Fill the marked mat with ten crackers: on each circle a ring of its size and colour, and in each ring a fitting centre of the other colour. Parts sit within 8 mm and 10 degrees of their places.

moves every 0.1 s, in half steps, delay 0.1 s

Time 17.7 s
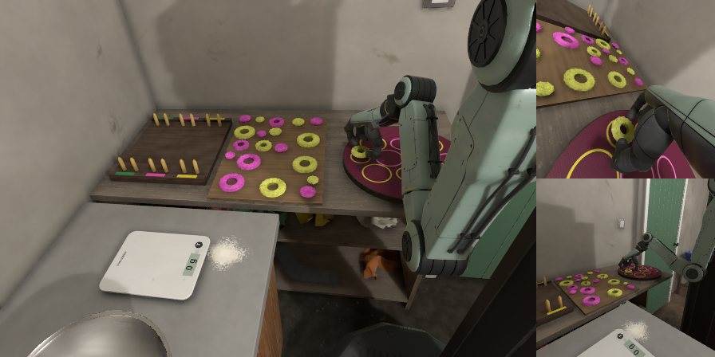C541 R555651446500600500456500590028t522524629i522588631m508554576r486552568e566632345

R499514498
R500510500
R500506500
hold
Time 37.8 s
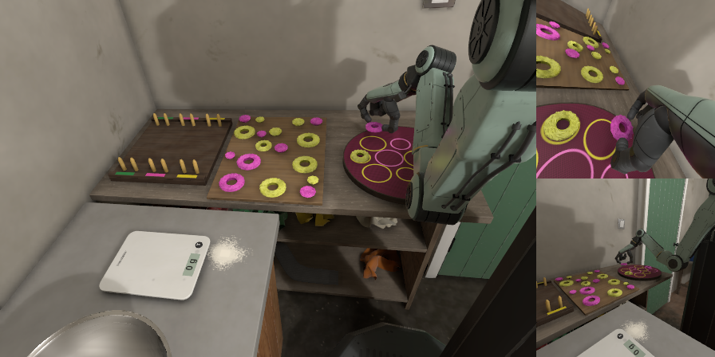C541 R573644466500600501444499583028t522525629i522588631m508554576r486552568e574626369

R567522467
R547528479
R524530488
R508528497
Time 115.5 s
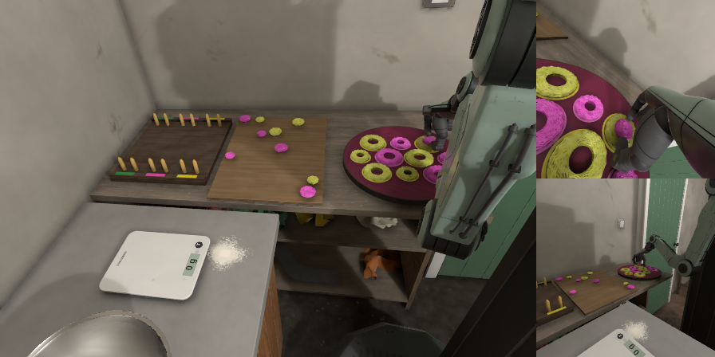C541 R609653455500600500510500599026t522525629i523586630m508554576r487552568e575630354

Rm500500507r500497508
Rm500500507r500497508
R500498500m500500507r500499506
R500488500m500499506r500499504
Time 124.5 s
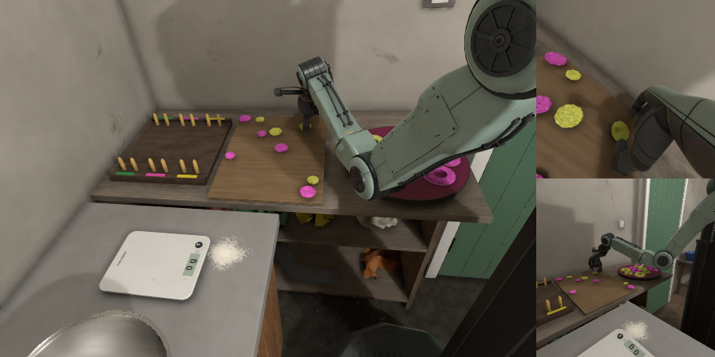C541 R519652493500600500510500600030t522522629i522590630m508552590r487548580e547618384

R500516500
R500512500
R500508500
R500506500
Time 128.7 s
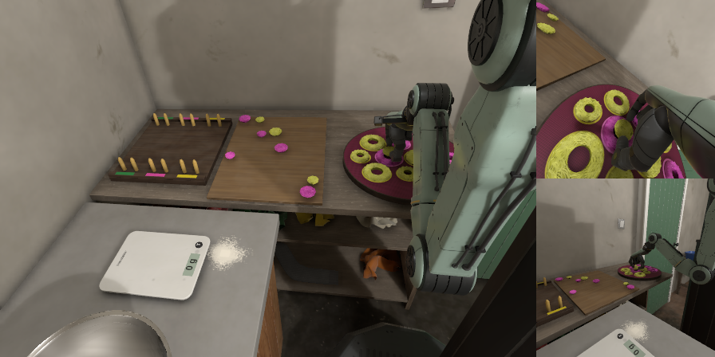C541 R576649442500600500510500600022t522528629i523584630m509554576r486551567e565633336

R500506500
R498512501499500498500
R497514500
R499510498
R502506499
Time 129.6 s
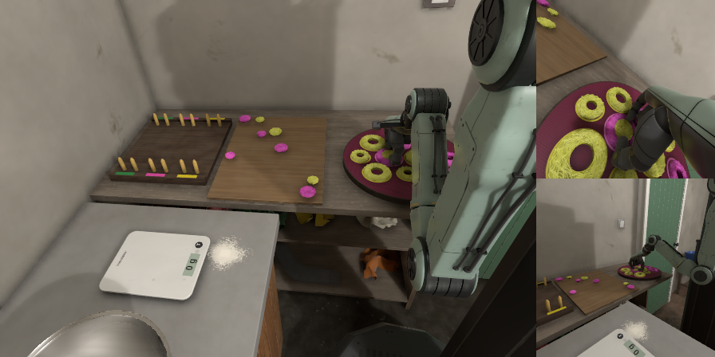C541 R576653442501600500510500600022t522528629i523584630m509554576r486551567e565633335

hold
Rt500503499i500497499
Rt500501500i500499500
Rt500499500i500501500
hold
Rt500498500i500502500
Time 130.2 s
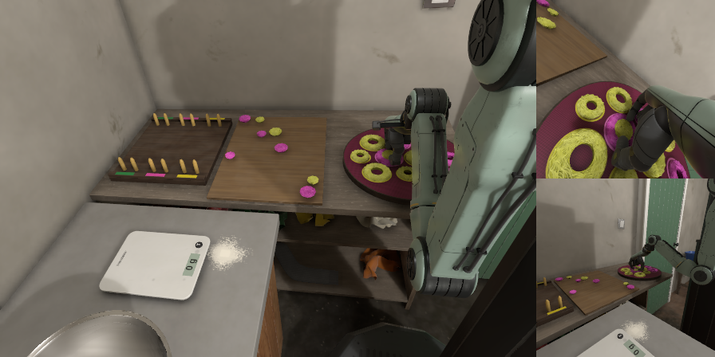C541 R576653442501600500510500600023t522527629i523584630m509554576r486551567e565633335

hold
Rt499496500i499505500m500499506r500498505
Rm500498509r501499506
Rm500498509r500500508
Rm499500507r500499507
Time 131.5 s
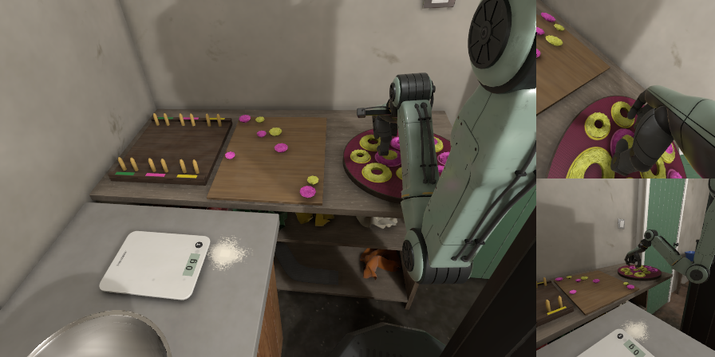C541 R564644445501600500510500599029t521523629i522590631m508552589r487548580e565633341

R399496530501500502500
R400498529
R399500527
R399500527
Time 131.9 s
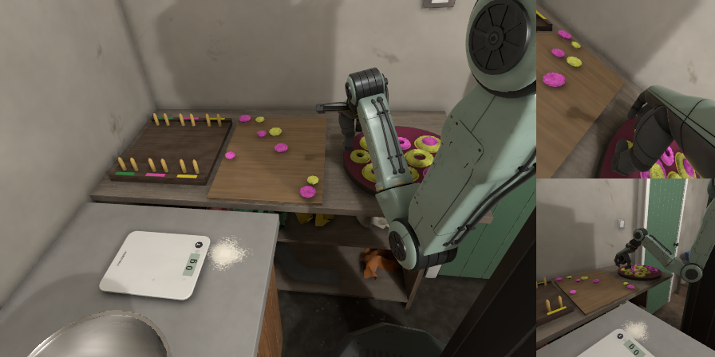C541 R541644452501600500510500599029t521523629i522590631m508552589r487548580e561632349

R399500527
R398500528
R399502530
R400508529
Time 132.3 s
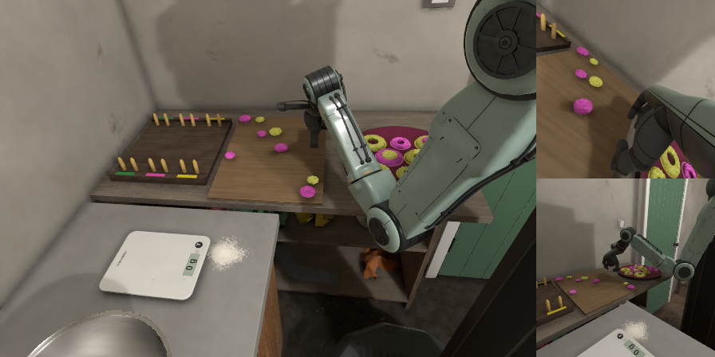C541 R519644458501600500510500599029t521523629i522590631m508552589r487548580e553629359

R406514527
R426524520
R449532514
R473530507
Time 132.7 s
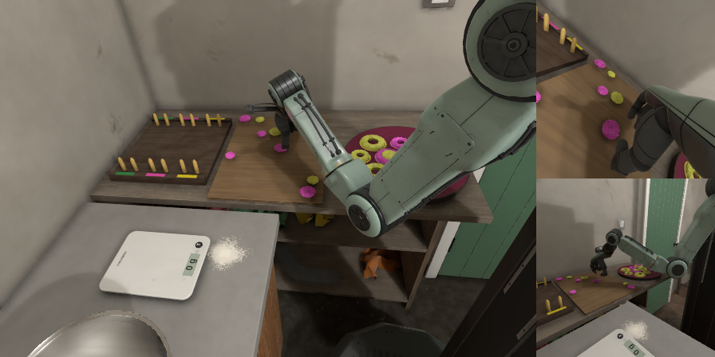C541 R500648463501600499510500599029t521523629i522590631m508552589r487548580e544625366

R492520503
R500510500
hold
hold
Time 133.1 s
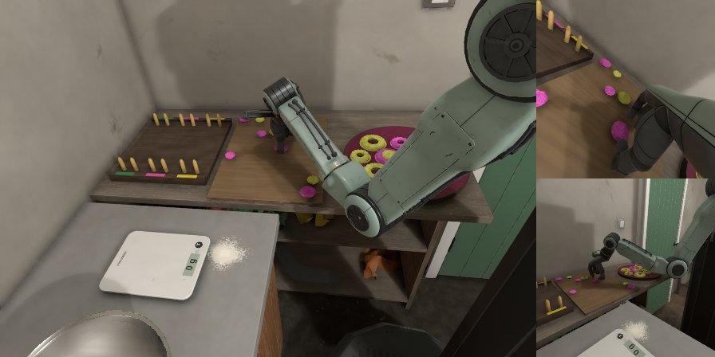C541 R498652464500600500510500599029t521523629i522590631m508552589r487548580e543625366

hold
R501510502
R501518502
R500516500
R500512500
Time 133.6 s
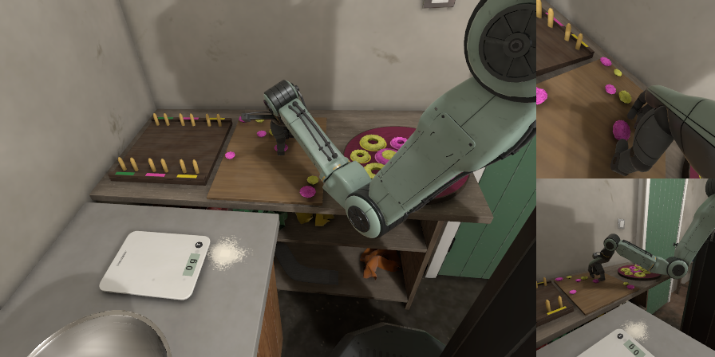C541 R498654464500600500510500599029t521523629i522590631m508552589r487548580e543625365

R500508500
R500506500
hold
hold
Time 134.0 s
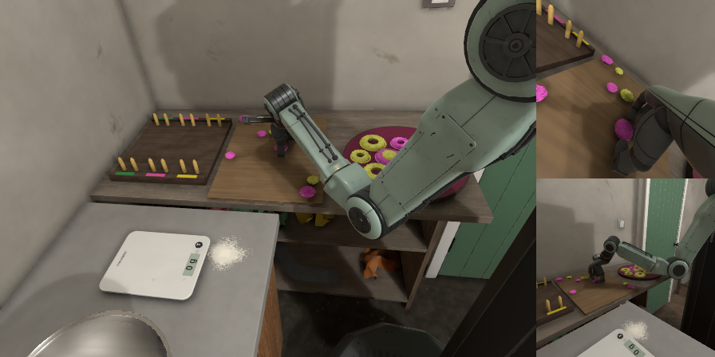C541 R498656464500600500510500599029t521523629i522590631m508552589r487548580e544626365

hold
Rt501503500i501497500
Rt501506500i501494500
Rt501510500i501491500
Rt500510500i501489500
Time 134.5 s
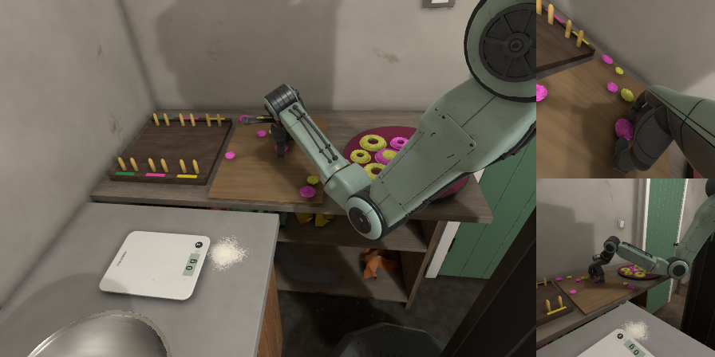C541 R498656464500600500510500599024t522526629i523586631m508552589r487548580e544626365

Rt500500499i500499499
Rt500501498i500498498m500500498r500501498
Ri501498498m500500496r500500496
Rt501503499i501496499
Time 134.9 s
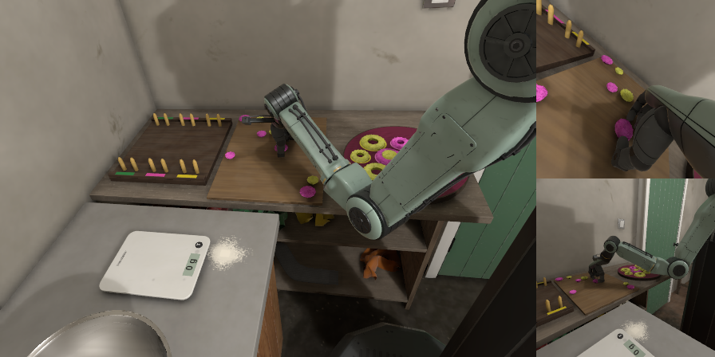C541 R498656464500600500510500599022t522527629i523584630m508552588r487549579e544626365

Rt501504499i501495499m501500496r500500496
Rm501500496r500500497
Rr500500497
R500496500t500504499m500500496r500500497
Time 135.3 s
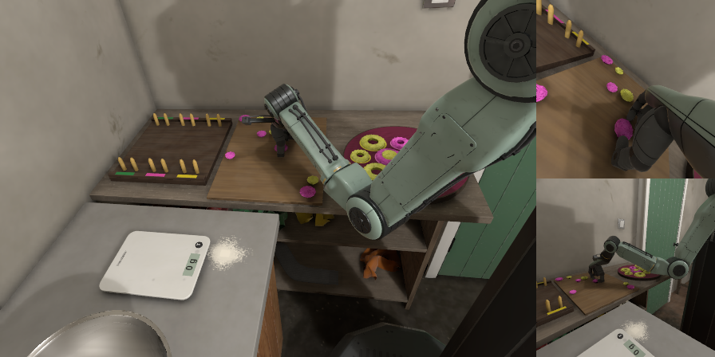C541 R498656464500600500510500599021t523528629i523584630m508552583r487548574e544626365

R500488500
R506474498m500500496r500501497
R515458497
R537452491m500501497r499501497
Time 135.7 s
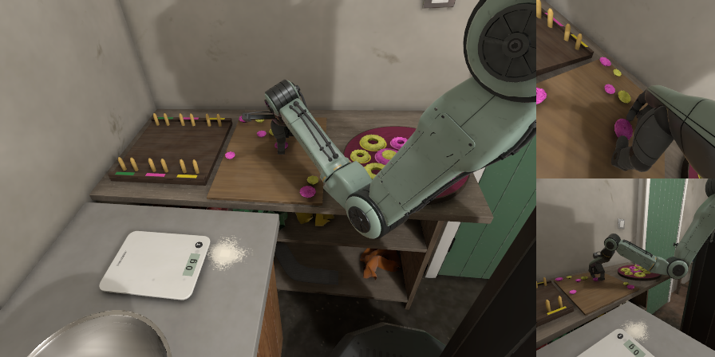C541 R499652464500600500510500600020t523529629i523582630m508552578r487549571e543625365

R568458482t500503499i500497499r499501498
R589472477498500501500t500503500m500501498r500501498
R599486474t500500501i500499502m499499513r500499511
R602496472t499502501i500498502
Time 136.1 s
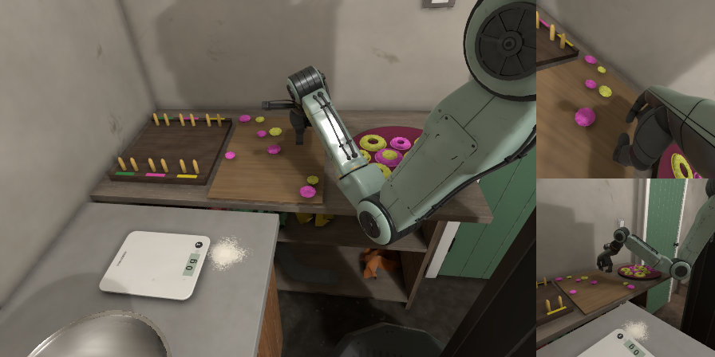C541 R514644460499600500510500600013t523533628i524578629m508553576r486550568e549627363

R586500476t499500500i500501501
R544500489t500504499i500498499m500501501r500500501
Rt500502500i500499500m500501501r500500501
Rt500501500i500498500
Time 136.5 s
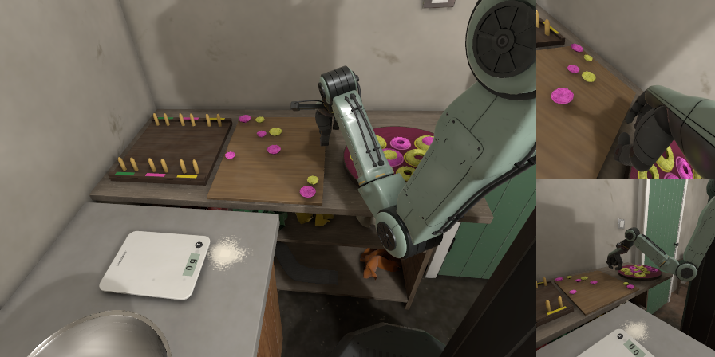C541 R529644456499600500510500600011t522535628i524577630m508552588r486549579e556630356

R497500500500500500500m500500501r501500500
R491500501t500496500i500503500r500500499
R478500503t500491500i499510500r500499500
R457500508t500489502i498513500r500500501
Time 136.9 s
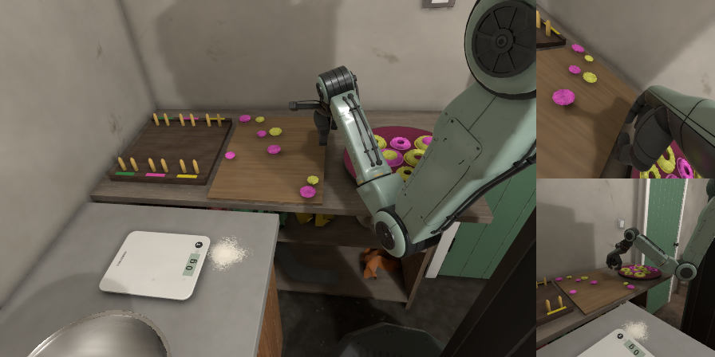C541 R527644456499600500510500600013t522534628i524578630m508553589r487549579e556630356

R435502512t500490502m500500501r500500501
R417500514t500495500i499505500
R407502517
R402508518
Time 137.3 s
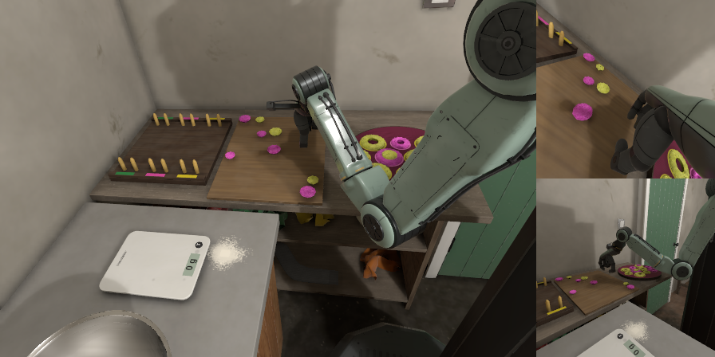C541 R512644459499600500510500599029t522523629i522589630m508553590r487548580e550628361

R407516517500500500500
R430526512
R454532508
R478528503
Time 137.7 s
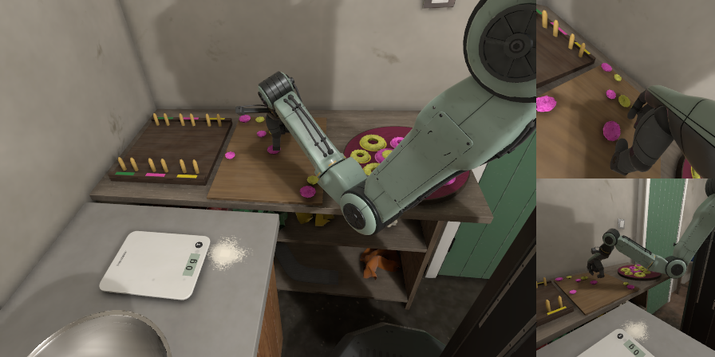C541 R494649462500600499510501599029t522523629i522590630m508553590r487548580e541624367

R494518502
R500510500
hold
hold
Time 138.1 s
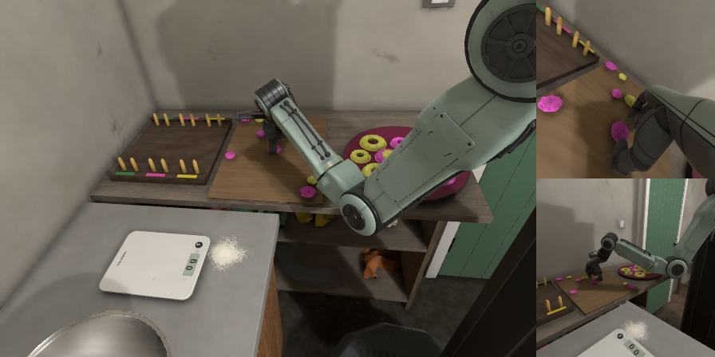C541 R492652463500600500510500599029t522523629i522590630m508553590r487548580e540624367

hold
R500508497
R499516498502500499500
R499516498
R500510500
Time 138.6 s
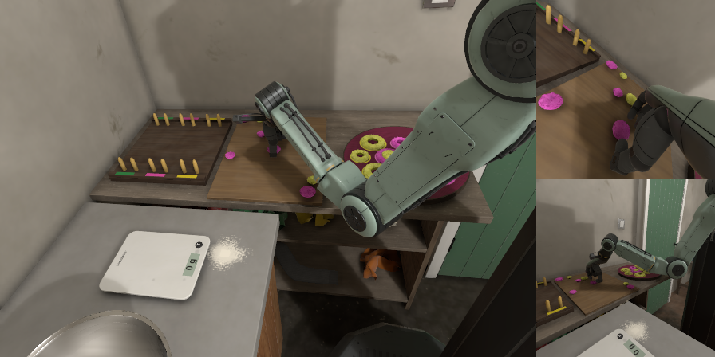C541 R492654463500600500510500599029t522523629i522590630m508553590r487548580e541625366

R500506500
R500504500
hold
hold
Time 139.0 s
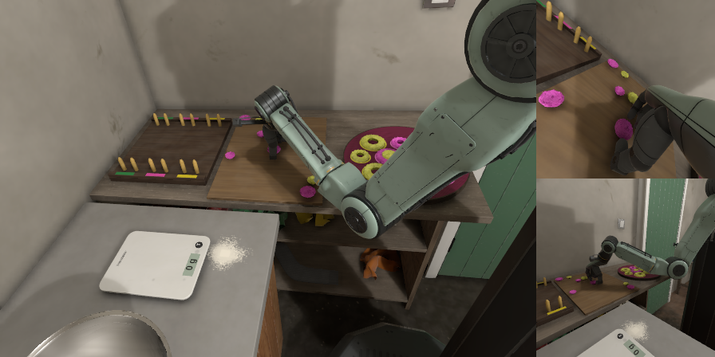C541 R492656462500600500510499599029t522523629i522590630m508553590r487548580e541625365

R500500500
hold
Rt500501500i500499500
Rt500505500i501495500
Rt500508500i501492500
Rt500510500i501490500
Rt500505500i500499500
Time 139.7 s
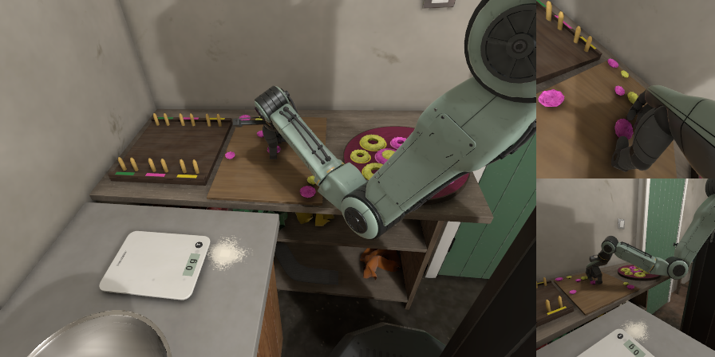C541 R492656462500600501510499599022t522528629i523584631m508553590r487548580e541625365

Rt500500499i500498499m500500498r500500499
Rt501502497i501496497m500499496r500500496
Rt501503498i501494498
Ri501496498m500500496r500500496
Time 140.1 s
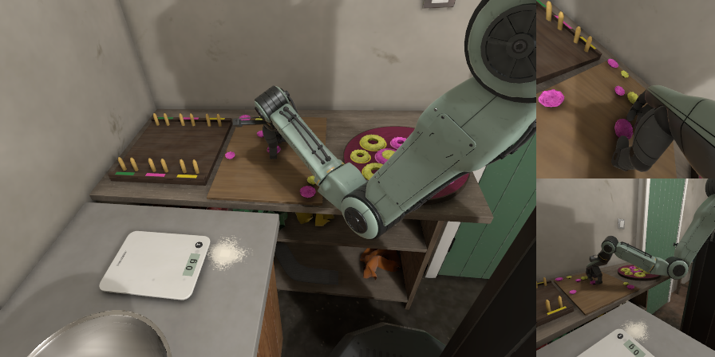C541 R492656462500600501510499599021t522528629i523584630m508552587r487548577e541625365

Rt500506498i501494498m500500496r500500497
Rr500500497
Rm501500496r500500497
Rm501500496r500501497
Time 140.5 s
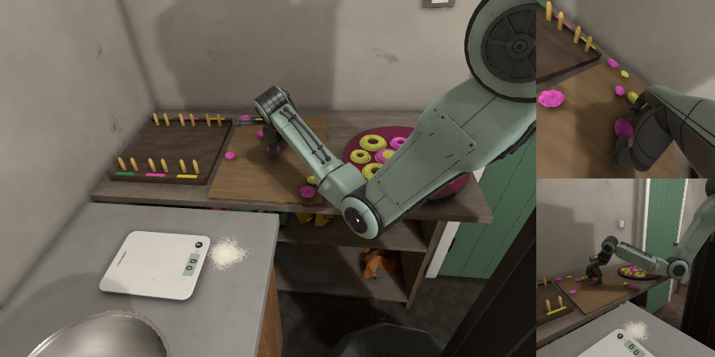C541 R492656462500600501510499599021t523528629i523584630m508552583r487548573e541625365

hold
R500498500m500500496r500501497
R500494500
R500486500
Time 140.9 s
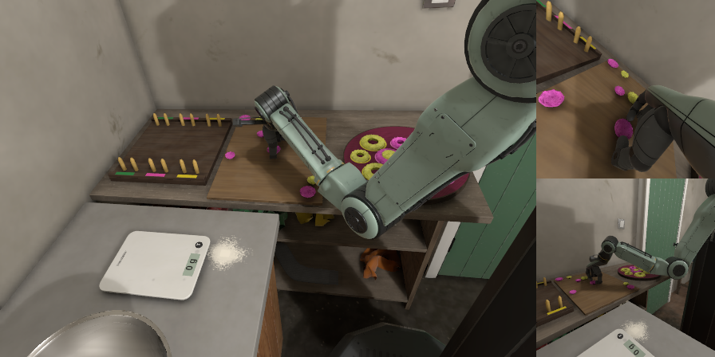C541 R492656462500600501510499599021t523528629i523584630m509552578r487550570e541625365

R502480499m500502499r500501498
R510468498
R525460494
R552460488
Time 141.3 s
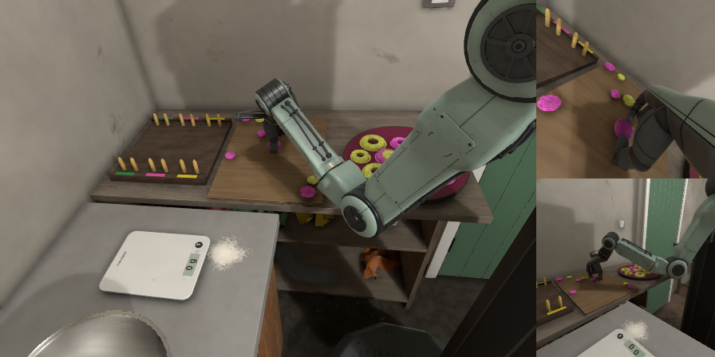C541 R494650462500600501510499599022t523528629i523584630m508554576r487551568e541625366

R578468482
R591480480
R595492479
R597498478
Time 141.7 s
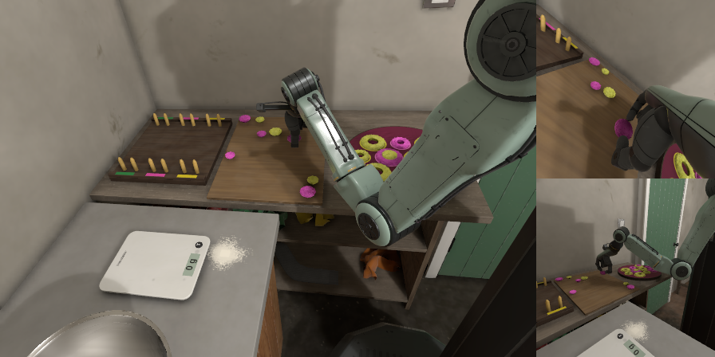C541 R511644458500600501510499599022t523528629i523584630m508554576r487551567e548627362

R597500478
R597500478
R597502478499500498500
R597502478
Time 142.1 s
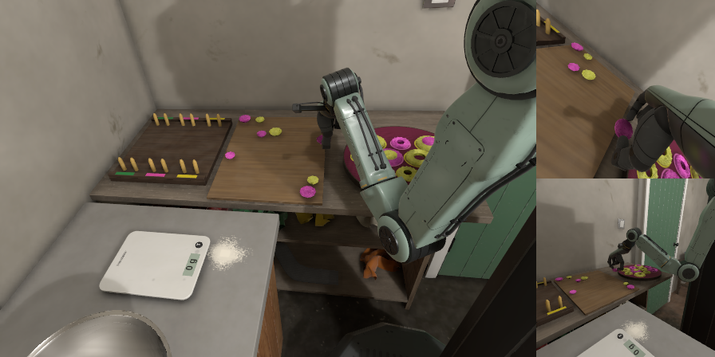C541 R533644453500600501510499600022t523528629i523584630m508554576r487551567e557631353

R597500478
R597500478
R594500478
R597500478
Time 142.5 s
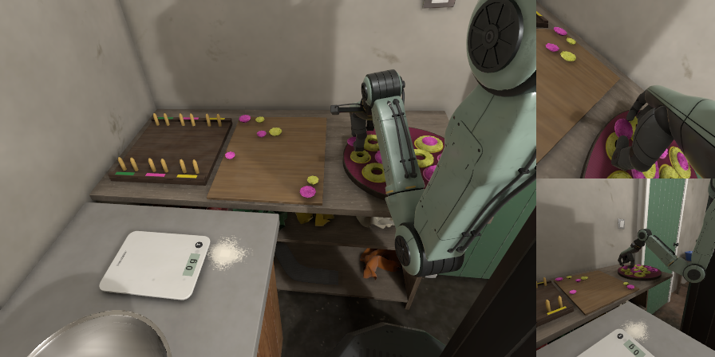C541 R554644448500600501510499600022t523528629i523584630m508554576r487551567e563632346

R597500478
R595502479
R595502479
R594504478
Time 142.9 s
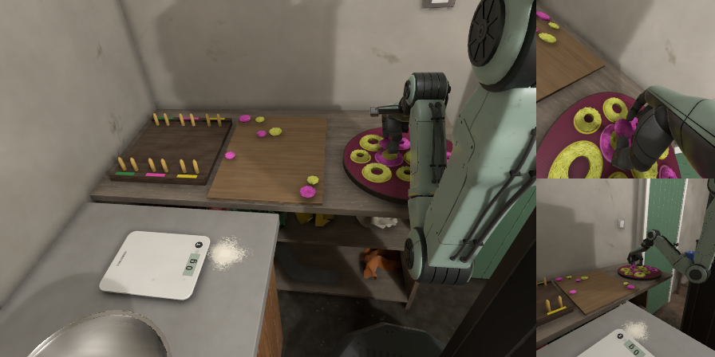C541 R576644443500600501510499600022t523528629i523584630m508554576r487551567e565633341

R588510479
R572518484
R551522489
R527520493
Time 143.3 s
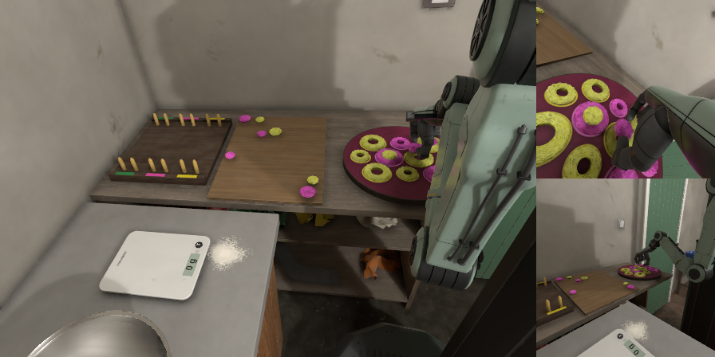C541 R594647439500600501510499600022t523528629i523584630m508554576r487551567e567633340

R510514498
R504508499
hold
R500500500
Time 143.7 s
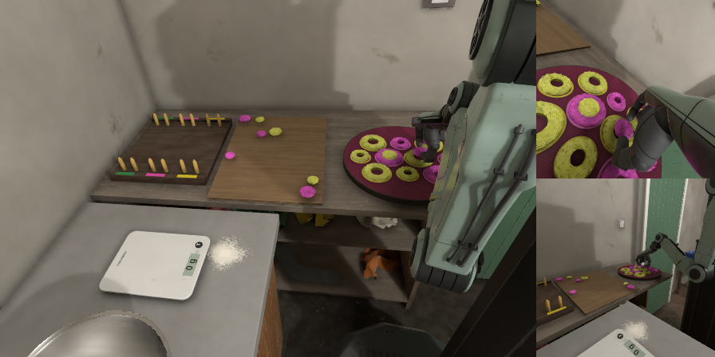C541 R596650438500600500510500600022t523528629i523584630m508554576r487551567e567633339

hold
hold
R499506498
R499512498498500501500
R498512501
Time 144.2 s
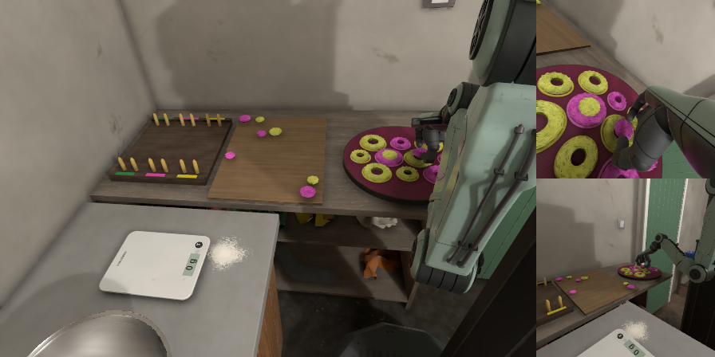C541 R596651438500600500510500600022t523528629i523584630m508554576r487551567e567633338

R498508501
R500506500
hold
R500502500
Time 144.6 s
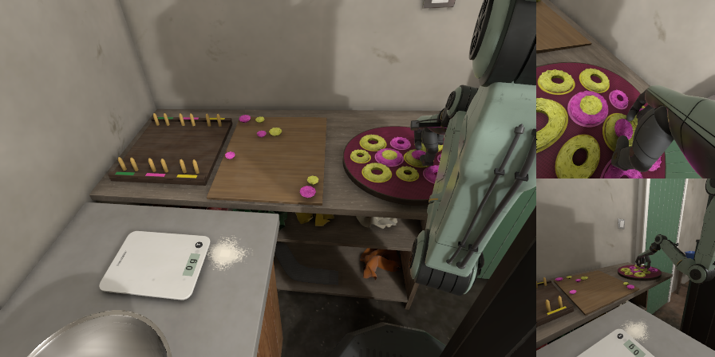C541 R596652438500600500510500600022t523528629i523584630m508554576r487551567e567633338

hold
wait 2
Rt500503499i500497499
Rt499500500i500499500
Rt500499500i500501500
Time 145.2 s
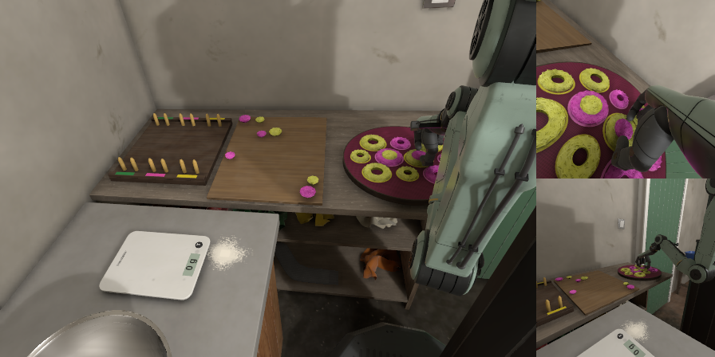C541 R596653438500600500510500600022t523528629i523584630m508554576r487551567e567633338

hold
Rt500498500i500502500
Rt500496500i500504500m500499504r500499504
Rt499496500i499505500m500498508r500499506
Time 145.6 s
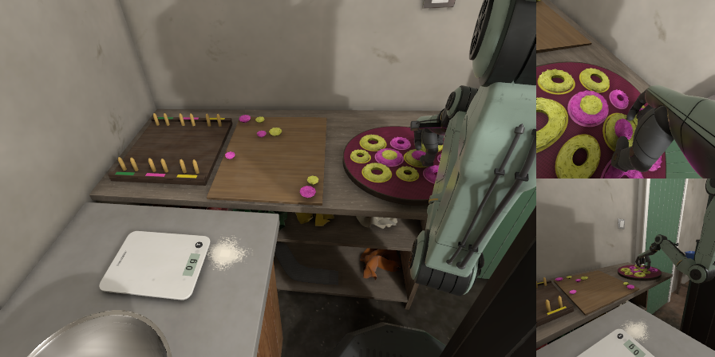C541 R596653438500600500510500600025t522526629i523586630m508554576r487551567e567633338

Rm500498509r500499506
Rm499500507r500499507
Rt500499500m499500505r500499506
R500492500m500501504r500499505
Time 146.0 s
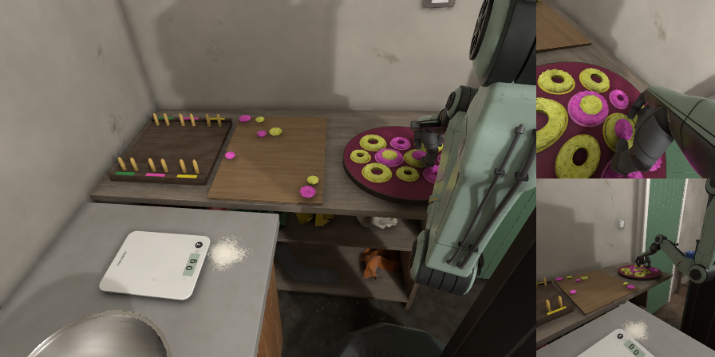C541 R596653438500600500510500600029t521523629i522590630m508552586r487549576e567633338

R500482500
R491472504m500500501
R472464515500498500500
R447468530500496500500
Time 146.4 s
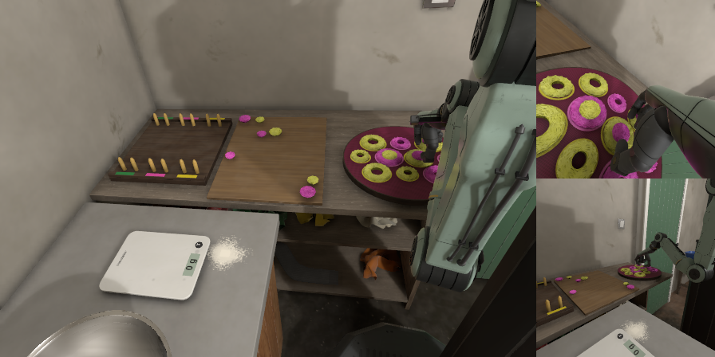C541 R594648439500600500510500600030t522522629i522590630m508553589r487548579e567633339

R425476543500496500500
R411484551500494500500
R406490554500494500500
R406494554501494502500
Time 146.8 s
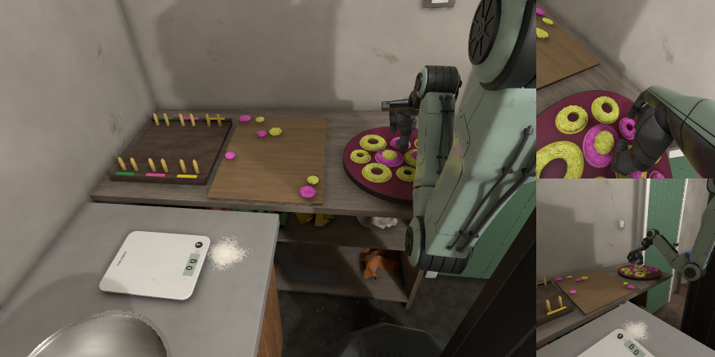C541 R577643449501600500506500600030t522522629i522590630m508552589r487548579e567632347

R406494554501494502500
R406494554501494502500
R408496553501494502500
R408496553501494502500
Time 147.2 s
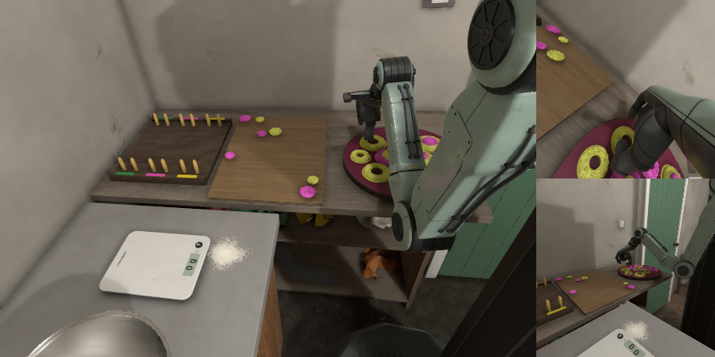C541 R556642461501600499502501600030t522522629i522590630m508552589r487548579e564630357

R408494553501496502500
R406494554501496502500
R406496554501494502500
R408496553501494502500
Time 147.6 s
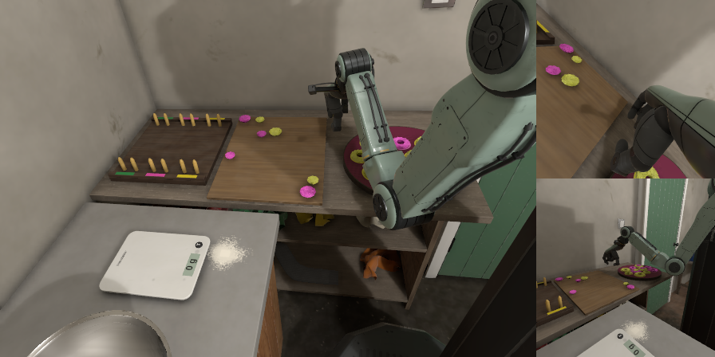C541 R535641473500600499498501600030t522522629i522590630m508552589r487548579e557626369

R408494553503494500500
R409494555503494500500
R409494555501494502500
R408494553501494502500
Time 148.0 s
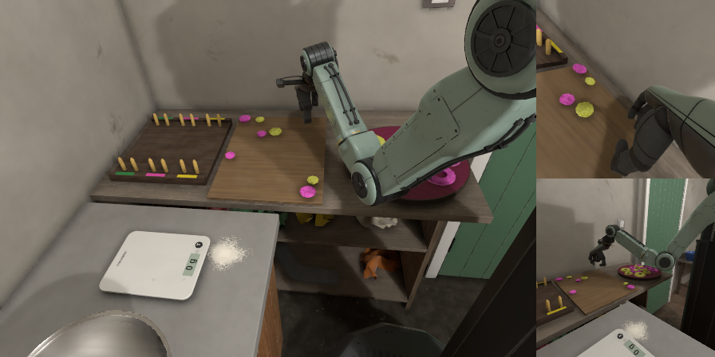C541 R514640485501600499493501600030t522522629i522590630m508552589r487548579e548620381

R408496553501494502500
R407496556503494500500
R409494555504496502500
R412494552504496502500
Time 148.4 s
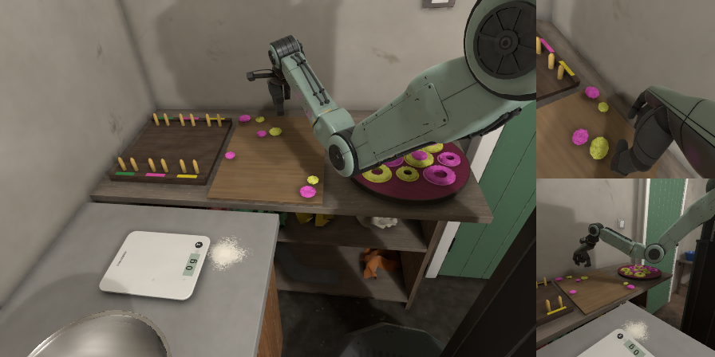C541 R493639497501600499489501599030t522522629i522590630m508552589r487548579e537609393

R419494548501494502500
R426496545
R436496541504496502500
R442496536504496502500
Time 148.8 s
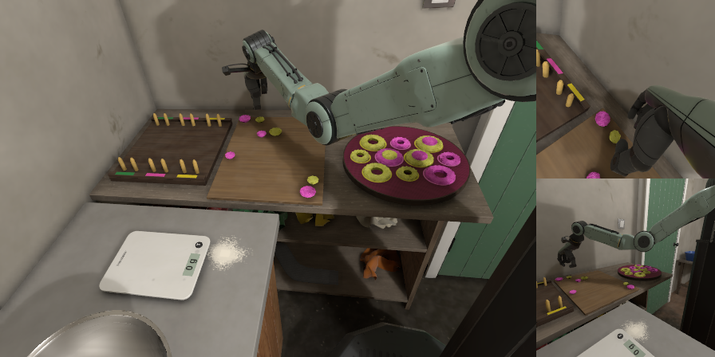C541 R475638508501600499486502599030t522522629i522590630m508552589r487548579e526594404

R458496527
R472498520
R485500510501498502500
hold
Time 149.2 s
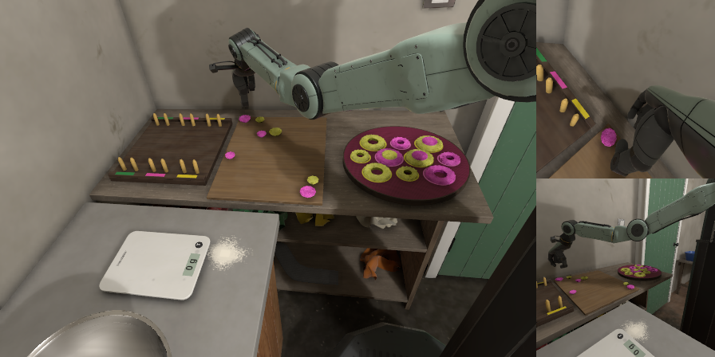C541 R466637513500600499484501599030t522522629i522590630m508552589r487548579e519581410

R501500502
hold
hold
R500508500e500510500
R500524500e500524500
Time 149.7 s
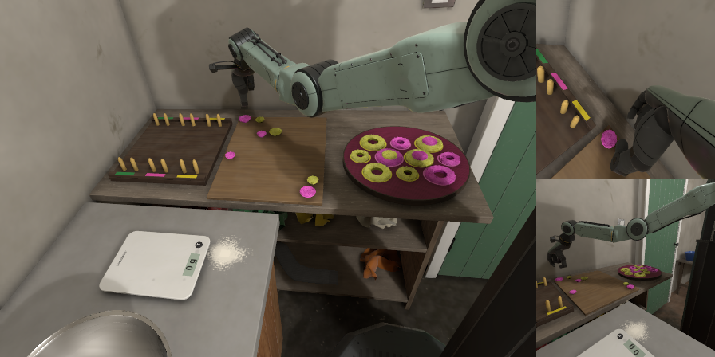C541 R466637513500600500483500599030t522522629i522590630m508552589r487548579e519580410

R502538499e500538500
R500544500e500542500
R500544500e500542500
R500534500e500540500
